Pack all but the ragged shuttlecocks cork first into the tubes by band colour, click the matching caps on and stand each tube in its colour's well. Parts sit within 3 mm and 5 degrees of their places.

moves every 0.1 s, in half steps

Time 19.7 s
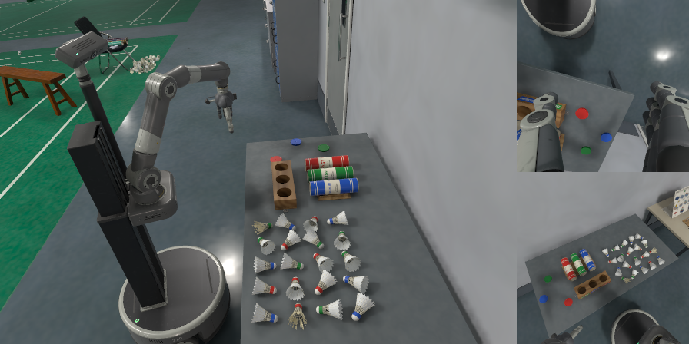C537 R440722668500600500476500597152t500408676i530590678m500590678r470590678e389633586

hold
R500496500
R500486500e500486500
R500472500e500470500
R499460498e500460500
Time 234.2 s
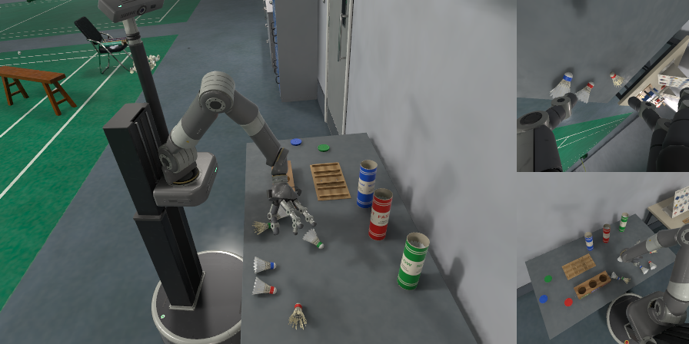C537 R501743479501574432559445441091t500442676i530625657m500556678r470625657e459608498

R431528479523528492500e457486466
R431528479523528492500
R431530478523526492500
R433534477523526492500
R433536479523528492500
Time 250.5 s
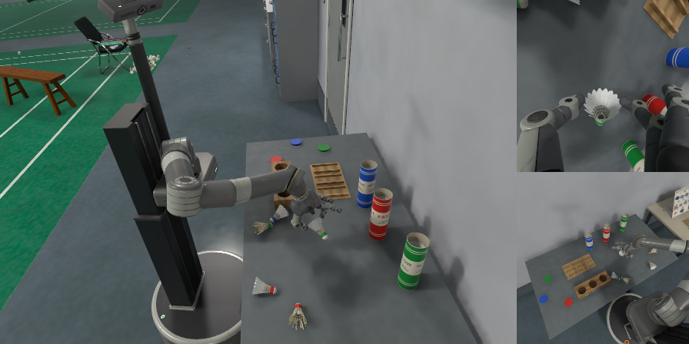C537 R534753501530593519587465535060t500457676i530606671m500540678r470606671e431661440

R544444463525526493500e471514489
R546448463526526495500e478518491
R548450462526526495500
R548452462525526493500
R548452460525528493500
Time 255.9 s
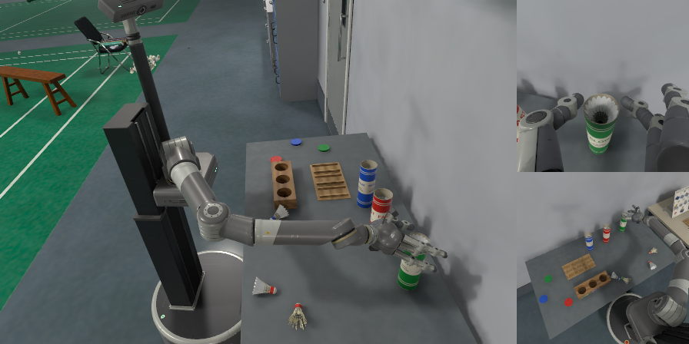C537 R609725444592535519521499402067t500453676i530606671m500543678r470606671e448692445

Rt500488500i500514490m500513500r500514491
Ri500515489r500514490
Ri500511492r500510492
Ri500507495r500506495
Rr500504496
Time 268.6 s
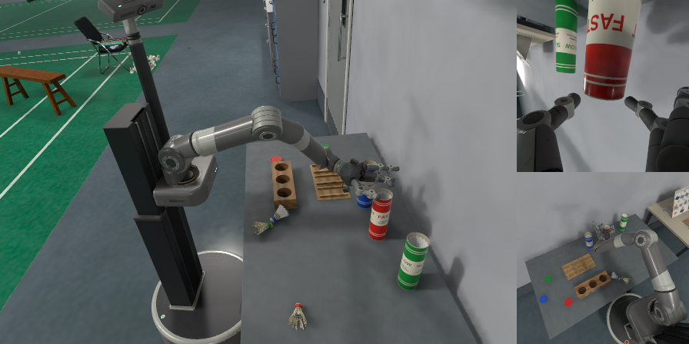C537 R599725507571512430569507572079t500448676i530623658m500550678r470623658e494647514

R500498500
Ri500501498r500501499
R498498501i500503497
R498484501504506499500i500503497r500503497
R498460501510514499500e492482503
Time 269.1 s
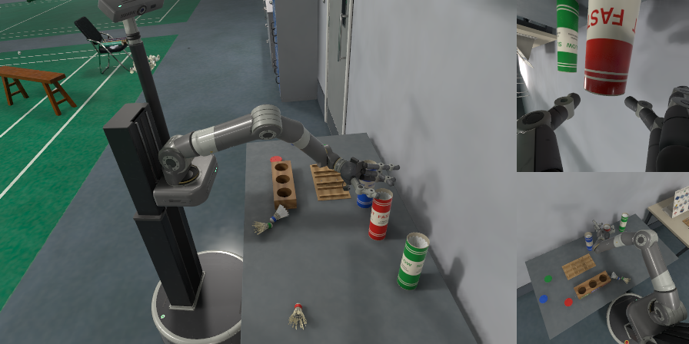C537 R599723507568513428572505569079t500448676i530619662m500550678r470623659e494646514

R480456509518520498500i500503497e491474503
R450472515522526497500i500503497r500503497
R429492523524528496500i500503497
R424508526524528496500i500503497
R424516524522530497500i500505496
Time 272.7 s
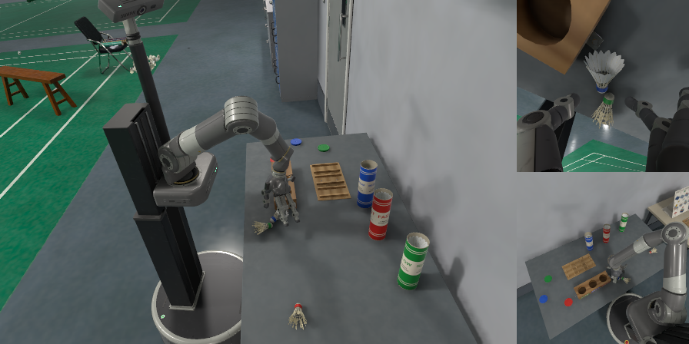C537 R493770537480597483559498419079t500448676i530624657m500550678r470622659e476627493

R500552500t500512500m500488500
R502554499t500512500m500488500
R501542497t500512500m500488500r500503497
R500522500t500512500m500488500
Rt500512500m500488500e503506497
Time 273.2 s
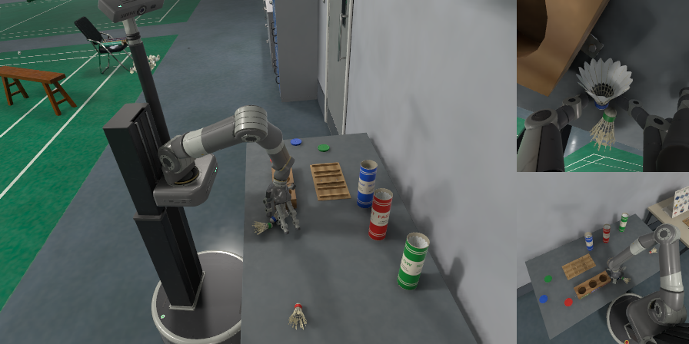C537 R493781537480596483559498419044t500464676i530625657m500532678r470621660e482635494

R500500500t500512500m500488500
Rt500512500m500489500
Rt500507500m500494500
Rt500505500m500495500
Rt500501499m500497499
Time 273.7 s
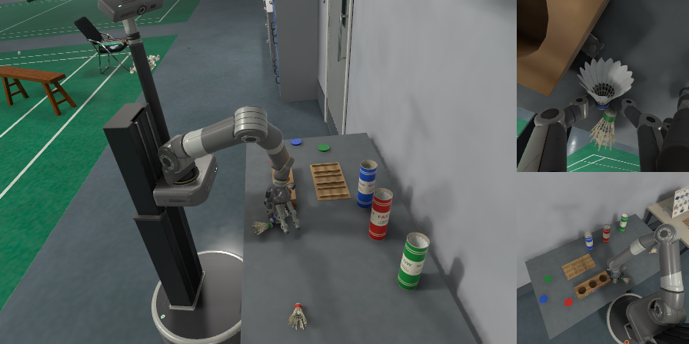C537 R493781537480597483559498419023t500475676i530624657m500521679r470621660e482636493

Rt500504498i500497502m500493497r500502498
Rt500507498i500493506m500489496r500498501
Rt500507498i500493506r500494505
R500494500t500503499i500492506m500495498r500494504
R503466497i500492506r500498501
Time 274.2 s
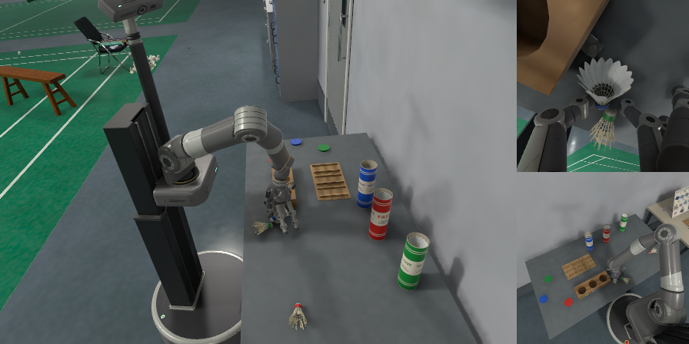C537 R493779537480597483559498419021t500475676i530616664m500520678r470613667e482635493

R511438490i500492506
R537444466t500504499i500492505r500496502
R564468442500502500500i500493504m500493498r500494504
R579494428t500505499i500494503m500492498r500492505e490520459
R575510429i500493504m500493498r500492505e502536463
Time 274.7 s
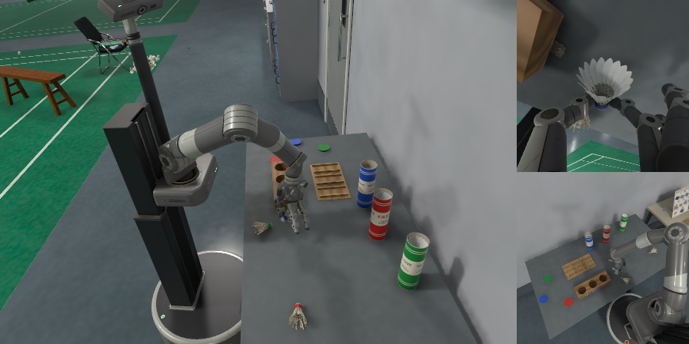C537 R508770524480597483558498418021t500475676i530605671m500520678r470606670e475630487

R556528449m500492498r500493504e511540477
R534538471t500506498i500494504m500491497r500494503e518540490
R516530486t500507498i500495503m500490497r500495502
R506514494t500508497i500495502m500489496r500495502
R501504497t500506498i500497501m500491497r500495502
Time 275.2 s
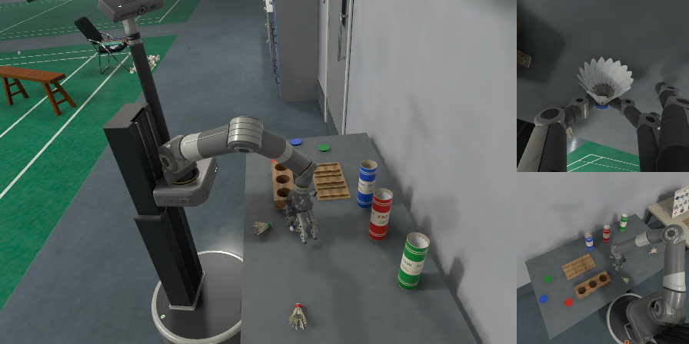C537 R515777517480597483558498418021t500476676i530596676m500520678r470597675e478639483

Rt500504499i500499500m500494498r500498501
Rt500503499i500505498m500495498r500504498
Ri500508496r500507497
R500502500t500503499i500508496r500508496
R501516502i500506496r500506497
R499526503500498500500
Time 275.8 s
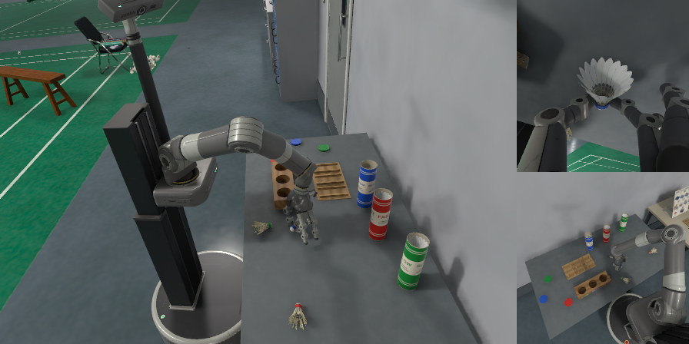C537 R515778517480597483558497419022t500475676i530604672m500520678r470604672e478639483

R498520501i500503498r500503498
R500506500
hold
hold
Rt500502499m500496499
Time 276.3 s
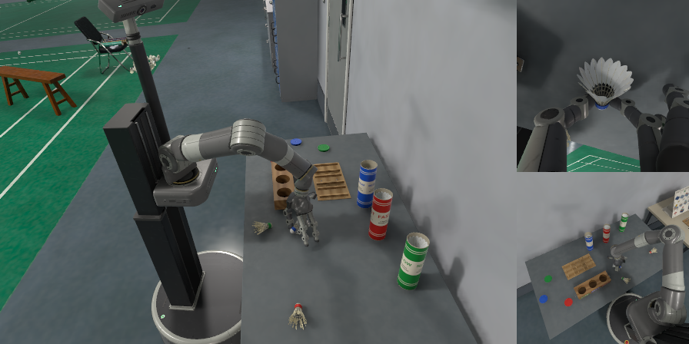C537 R514781518481597483559497419022t500475676i530607670m500520678r470607670e479641483

Rt500501500m500499500
R500498500t500499500m500501500
Rt500498500m500502500
Rt500496500m500503500
Rt500495500m500504500
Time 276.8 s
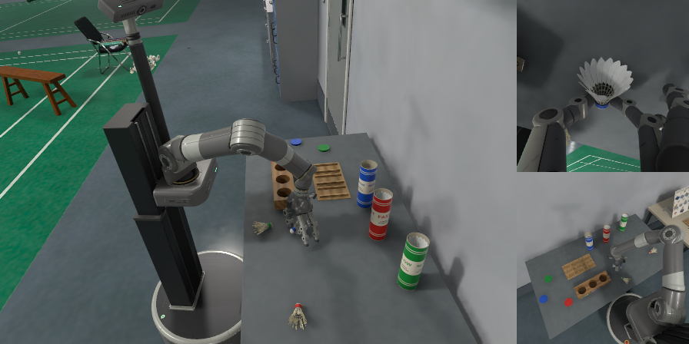C537 R514780518481597483559497419027t500473676i530607670m500523678r470607670e479641483

Rt500488500i500509495m500513500r500509495
Rt500481500i500512492m500520500r500512492
Rt500475500i500513490m500526500r500513490
Rt500478500i500506495m500523500r500506495
Ri500504496r500504496
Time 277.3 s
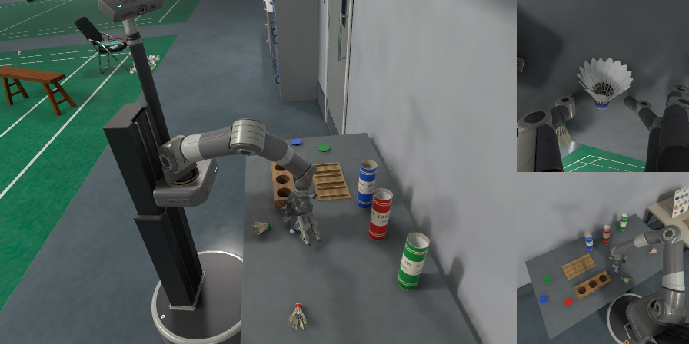C537 R514780518481597483559497419082t500447676i530617664m500552679r470617664e479641483

hold
Ri500505496r500505496
hold
Ri500505496r500505496
Ri500505496r500505496
Ri500504496r500504496
R500498500
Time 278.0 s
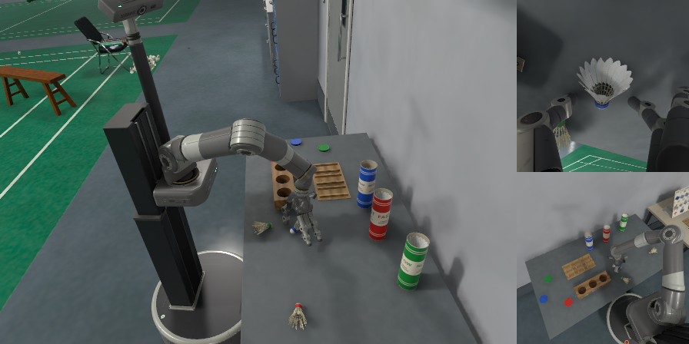C537 R514780518481597483559497419090t500442676i530622660m500556678r470622660e479641483

R500492500r500504496
R500474500i500505496
R500452500499500498500r500503497
R503436503497500492500i500503497r500503497
R510432509495502487500
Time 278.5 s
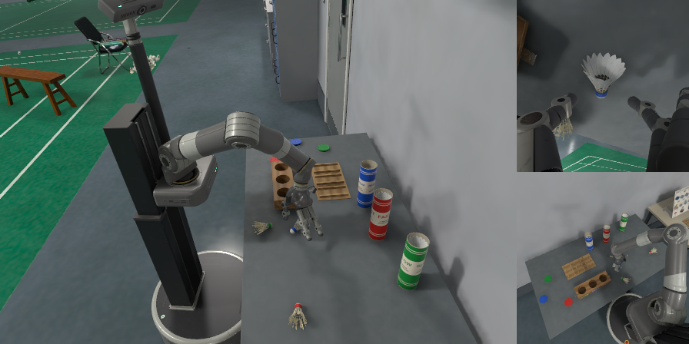C537 R515771518484597482559495419090t500442676i530625657m500556678r470621661e475633484

R528454524493504481500r500503497
R545482539492504477500
R546498541495502479500e519496536
R536500530496502482500r500503497
R520500514
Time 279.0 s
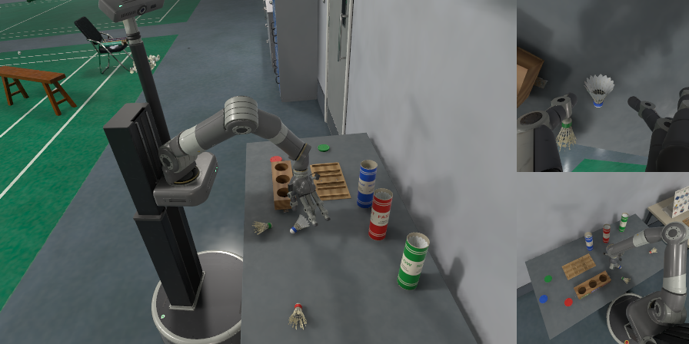C537 R525765526501597477554480418090t500442676i530625657m500556678r470619662e476626493

R509500507498500494500r500503497
Rr500503497
Rr500503497
hold
hold
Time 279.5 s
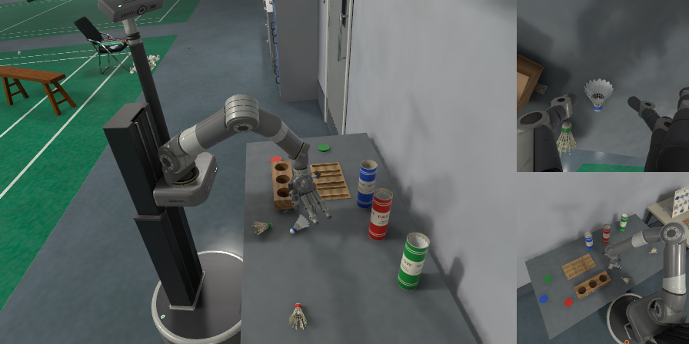C537 R526765527503597476553478418090t500442676i530625657m500556678r470616664e476626495

R502528499t500503500m500496500r500509492
R501554497500502500500t500511500m500488500r500509492
R501558497t500511500
R500544500502500499500t500511500m500488500
R498524501502500499500t500511500m500488500
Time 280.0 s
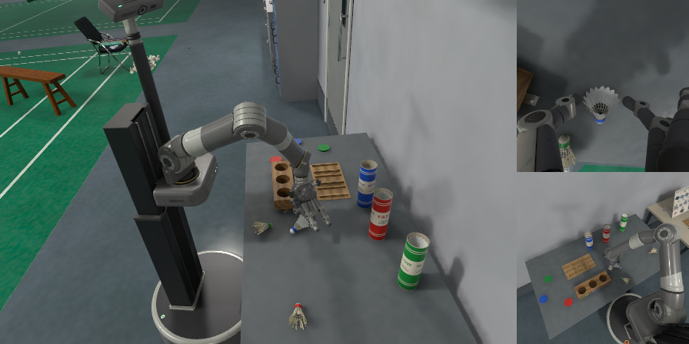C537 R527776527503597477552479418069t500452676i530625657m500544678r470620661e482634495

Rt500512500m500488500
Rt500512500m500488500
Rt500501499i500499501m500496499r500504496
Rt500502499i500493506m500493498r500501499
Rr500498502
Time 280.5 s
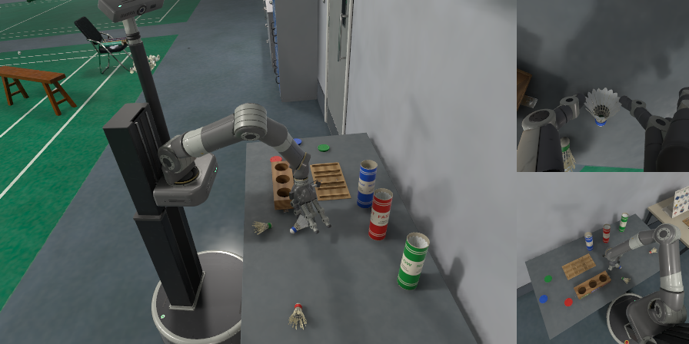C537 R526777527503597477552479417059t500457676i530623658m500539679r470619662e482634495

Ri500492506r500497502
Ri500492506r500497502
Ri500492506
Ri500492505r500494504
R500494500i500493504r500494504
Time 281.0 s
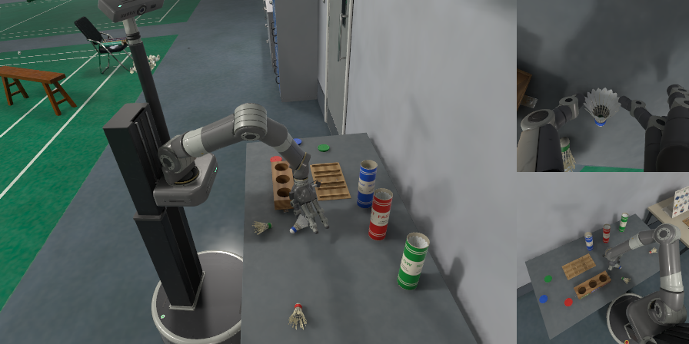C537 R526777527503597477552479417059t500456676i530611668m500538678r470614666e482634495

R500466500501502497500
R504434501504502492500i500497502r500495503
R519418506508506480500e448438491
R537416515512510473500e445440494
R549418519513510470500e449444501
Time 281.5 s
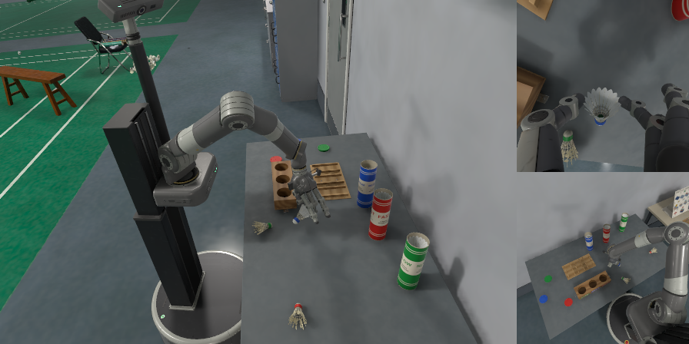C537 R531760529515597482545477414059t500456676i530605671m500538678r470607670e471621494

R557422523512508468500e456450507
R559426524512510468500
R562428525514510468500
R565430524514510468500
R565432524514508468500
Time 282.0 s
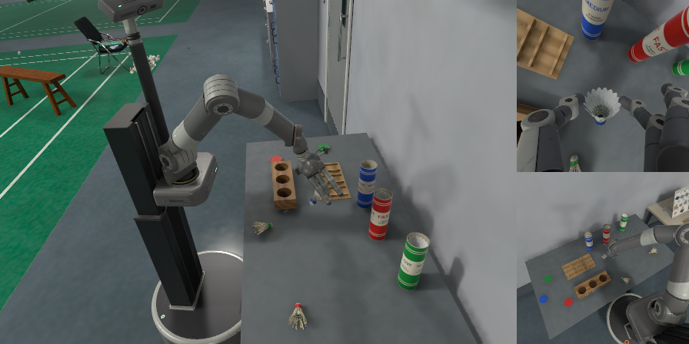C537 R548739535543590491530476407059t500456676i530605671m500538678r470607670e461610498

R567434528514508468500e482480515
R567434528514510468500e489488512
R569434527513510466500e496494508
R569436527513510466500e504502501
R569438529513510466500e513512493
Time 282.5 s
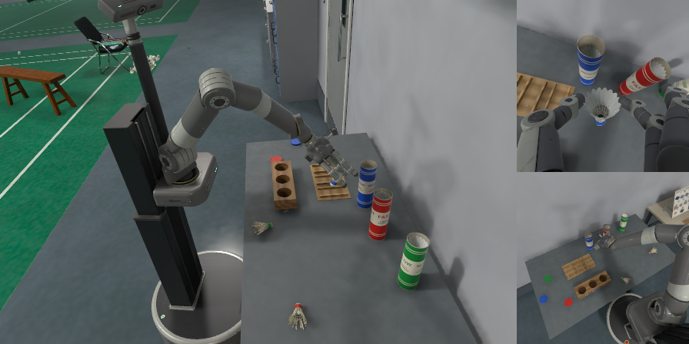C537 R568720543567574496514482403059t500456676i530605671m500538678r470607670e459607501

R573440527513510466500e521520488
R574444529513510466500e529530486
R576444531513508466500e537538485
R579450532512510466500e545546489
R576460531512510468500e552554492
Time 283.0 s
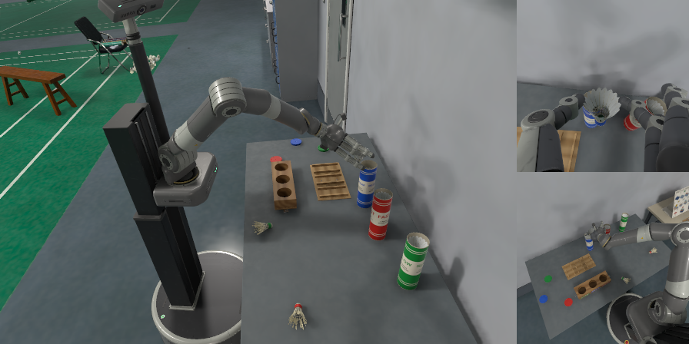C537 R589704552586551497501492400059t500456676i530605671m500538678r470607670e468615499

R559492524511508471500
R536518513509506476500
R517522507505504485500
R507512502502502493500
hold
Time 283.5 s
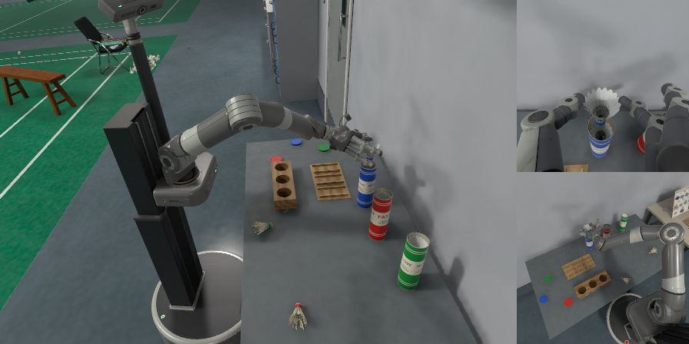C537 R598705556593536496495500400059t500456676i530605671m500538678r470607670e478627497

hold
R500528500501500497500
R500556500
R500572500
R498568501
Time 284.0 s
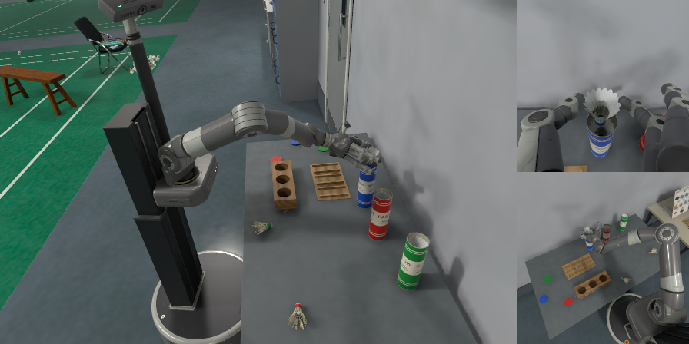C537 R598715556594535496495500400059t500456676i530605671m500538678r470607670e482634496

R497556499e523544492
R500542500e516536492
R500524500
R498512501
hold
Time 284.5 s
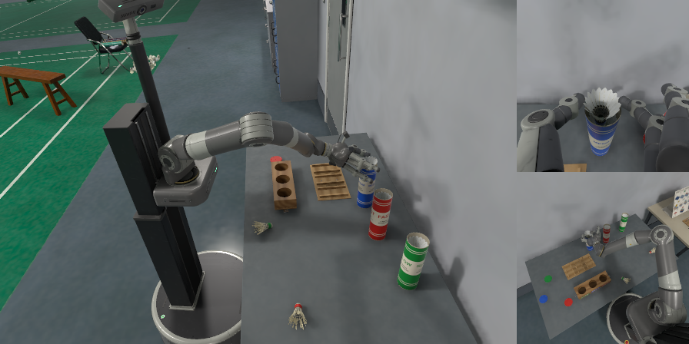C537 R598725556594535496495500400059t500456676i530605671m500538678r470607670e486642495

R500502500
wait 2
Rt500503499m500496499r500499501
Rt500501500m500499500r500499500
R500498500t500499500m500501500r500500499
Rt500498500m500502500r500501499
Rt500496500m500503500
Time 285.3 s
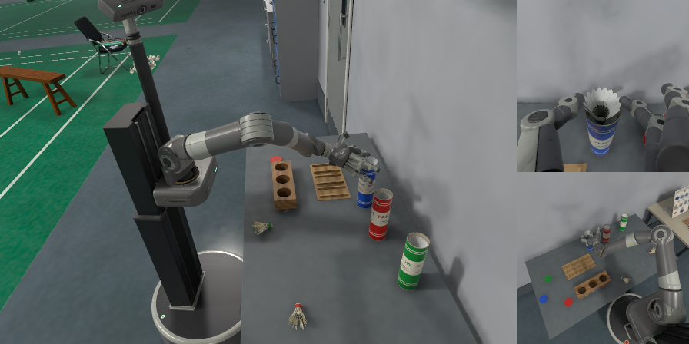C537 R598725556594535496495500400062t500455676i530605671m500540679r470606670e486642495

Rt500495500m500504500r500501500
Rt500488500i500509494m500513500r500508495
Rt500488500i500514491m500515500r500512492
Ri500514490r500513491
Ri500511492r500510492
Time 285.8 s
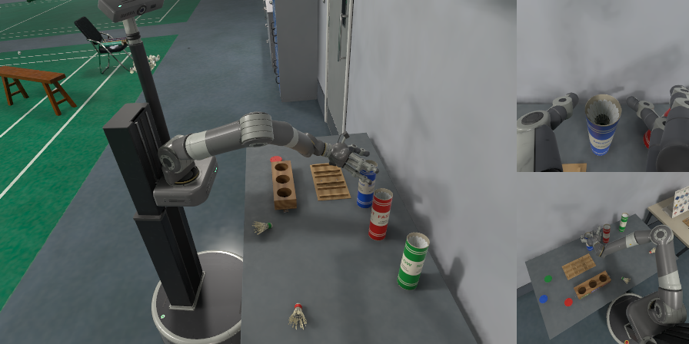C537 R598725556594535496495500400088t500443676i530617663m500555679r470618663e486642495

Ri500507494r500506495
hold
Rr500505496
Rr500504497
R500498500r500502498
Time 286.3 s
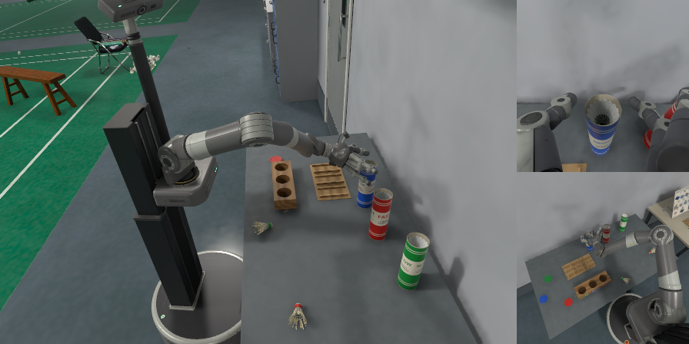C537 R598725556594535496495500400092t500442676i530624658m500556679r470624657e486642495

hold
R500494500
R500480500r500502498
R500466500
R498474501
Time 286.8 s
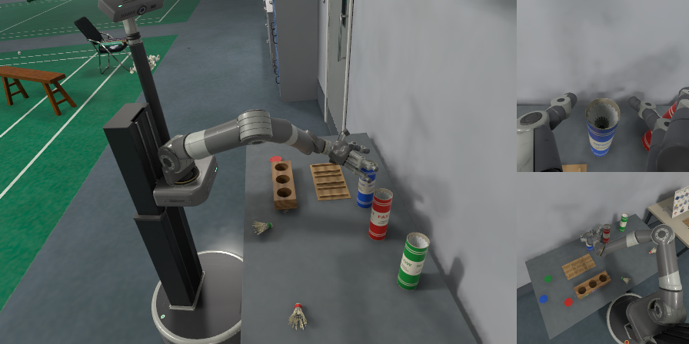C537 R598721556594535496495500400092t500442676i530624657m500556679r470622659e485638495

hold
hold
hold
hold
Rt500495501i500496503m500505500r500498501
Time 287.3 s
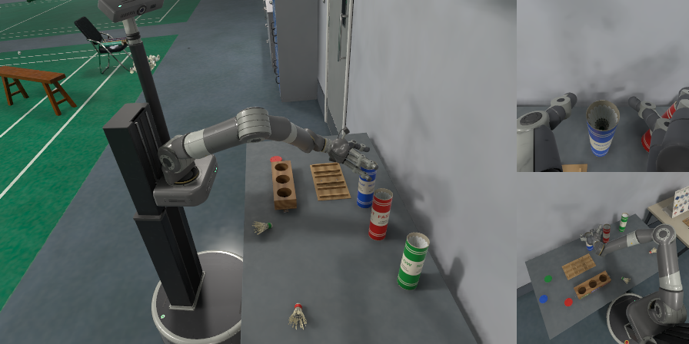C537 R598720556594535496495500400092t500441676i530624658m500556679r470622659e484637496

Rt500486503i500485511m500512502r500491507
Rt500476502i500474517m500525501r500481513
Rt500474500i500472517m500524500r500476514
Ri500480511m500516499r500482509
Rm500512498r500492502
